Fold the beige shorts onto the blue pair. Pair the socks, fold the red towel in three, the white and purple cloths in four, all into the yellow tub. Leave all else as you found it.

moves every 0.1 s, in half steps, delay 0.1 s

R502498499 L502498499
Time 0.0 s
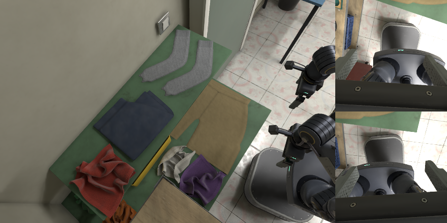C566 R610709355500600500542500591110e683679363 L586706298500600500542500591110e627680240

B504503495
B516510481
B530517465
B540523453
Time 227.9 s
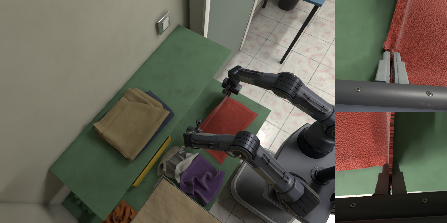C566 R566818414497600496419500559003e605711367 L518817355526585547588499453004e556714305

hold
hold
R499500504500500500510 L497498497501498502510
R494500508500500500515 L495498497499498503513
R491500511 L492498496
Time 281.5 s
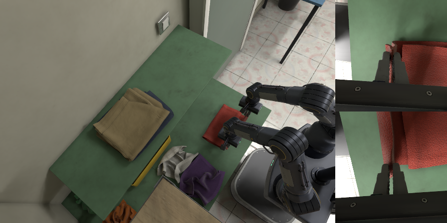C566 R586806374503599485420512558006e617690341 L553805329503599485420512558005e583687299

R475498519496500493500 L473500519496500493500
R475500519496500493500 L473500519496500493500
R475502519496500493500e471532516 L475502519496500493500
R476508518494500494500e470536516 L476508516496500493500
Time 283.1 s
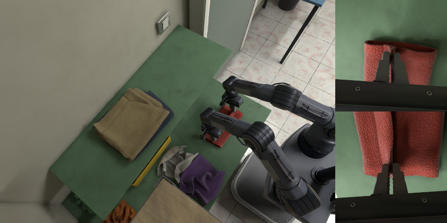C566 R570815385519595473423531556006e601712354 L538815340519595473423531556005e567708312

R495494504504500507500 L495494504507500508500
R492492507508500510540 L492492507508500512540
R489490510511500513540 L488490508509500514540
R485488511512500517532 L483488512511500515538
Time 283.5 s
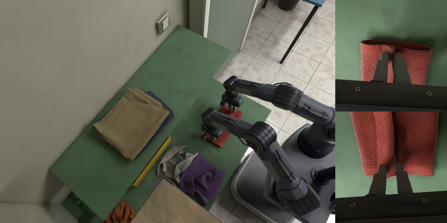C566 R569814386514596477422525557023e602710353 L536814341514596477421525557016e569706311

R478480516513502521500e511480488 L478480518513502519500
R473472519513506521500 L475472519513506521500
R480464515511510522500 L480464515511510522500
R491456511509514522494 L489456510509514522494
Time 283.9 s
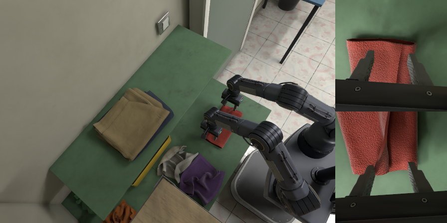C566 R564810390500599486420509560055e605704351 L531810345500599486420509560054e572701309

R504446511507520521500 L497448505507520521500
R509444510504526520491 L504444501504526520491
R511452507502524514500 L506450498503524516500
R512462505501518510500e523476488 L508462498501518510500
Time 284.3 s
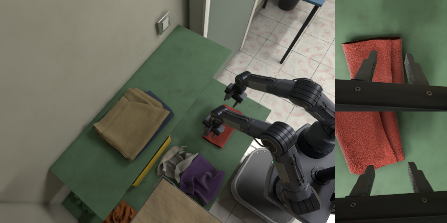C566 R563800392482598493430493571055e614694349 L530799346483598493430493571045e581692305

R507478502500510506500 L504480499499512504500
R504492501501504502500
hold
hold
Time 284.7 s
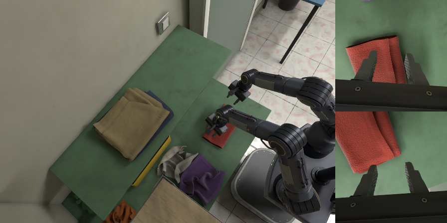C566 R565795393477597495437489577046e618690347 L531794346478597495438490578045e584688302

hold
hold
R504502501504506501500
R508506504511512501497
R510508505515520501500
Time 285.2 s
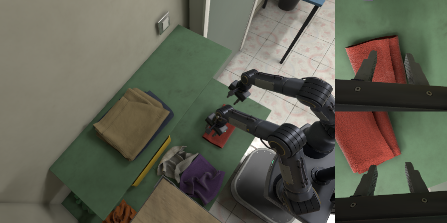C566 R565795393477597497439488578046e617690346 L531795346478597495438490577045e584688302

R512510505516526503500
R514510504516528505500
R512510505515528506500
R511508501509528508500
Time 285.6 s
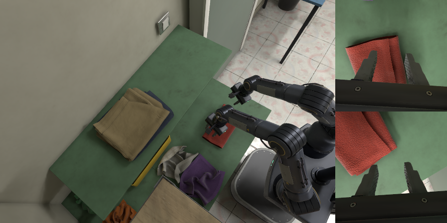C566 R567797395476596511453478586043e617690339 L531795346478597495438490577045e584688302

R508506499504528513500 L502498499
R506506498502526520500
R503506497502524525500e520482523
R503506497500524527500
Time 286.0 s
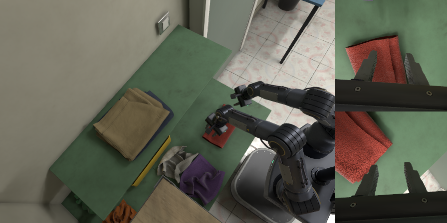C566 R569799395470593521474471592043e618689337 L531794346478597495438490577045e584688302

R503506497500524527500
R506506498501520523500
R508504499502516518500e570492643
R506498500503514516500e553508611
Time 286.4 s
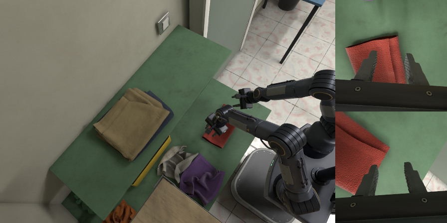C566 R569801394457586528497467594043e629684356 L531794346478597495438490577045e584688302

R500498494500516519500
R500500494498518520500
R502504493494520519500
R503506491488520521500
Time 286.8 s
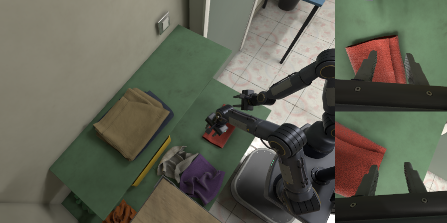C566 R570801394450580534513468594043e637686375 L531794346478597495438490577045e584688302

R503506491484520522500
R503506491482518521500
R503506489480520523500
R503506489480518523500
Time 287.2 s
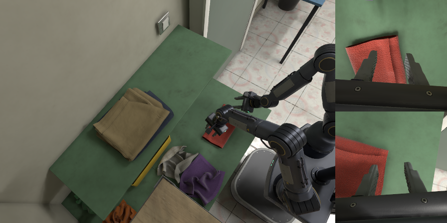C566 R571803393443575534531482593043e640690385 L531794346478597495438490577045e584688302

R501504491483514518500
R502502493485510513500
R501500496492506509500
R501500497499502503500
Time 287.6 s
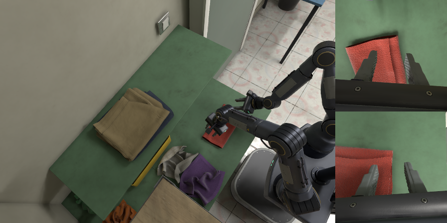C566 R571804391437571531543499590043e643695393 L531794346478597495438490577045e584688302

hold
hold
hold
L502500499503502501500
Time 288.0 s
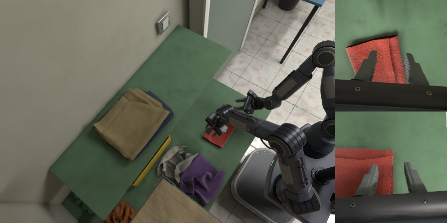C566 R571804391436571531544500590043e643696393 L531794346478597495438490577045e584688302

L508504506504506499500
L514508512505514496500e501502502
L521514518509520495500e504502505
L527518525513526496500e503500503
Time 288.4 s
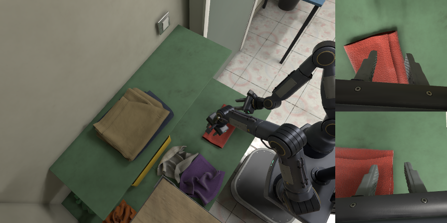C566 R571804391436571531544500590043e643696393 L533796348479598499443488581045e584688302

L531520530516532497500e503500501
L533520531517534501500e503500503
L532518534518536505500e505500503
L530516532520540508500e505500503
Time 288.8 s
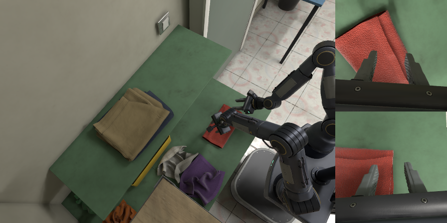C566 R571804391436571531544500590043e643696393 L539801355482597515464479591045e585688303

L526514527519538513500e503500501
L520510523518538517500e504498501
L513506515516536524500e505500503
L504504505512532530500e505500503
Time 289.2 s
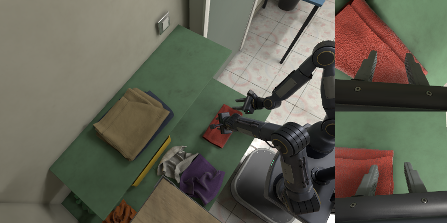C566 R571804391436571531544500590043e643696393 L544804361478591534494464593045e586688303

L499502496507528534500
L491502484501524535500
L488500475495522537500e506500504
L485496467489518537500e505500503
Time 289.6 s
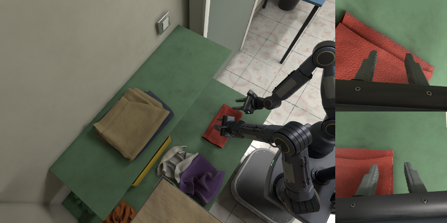C566 R571804391436571531544500590043e643696393 L543804360464583543522463590045e588688304

L483496459485514538500e505500503
L482496458482512535500e505502503
L484494457481510532500e506500504
L486494458481506527500e506500504
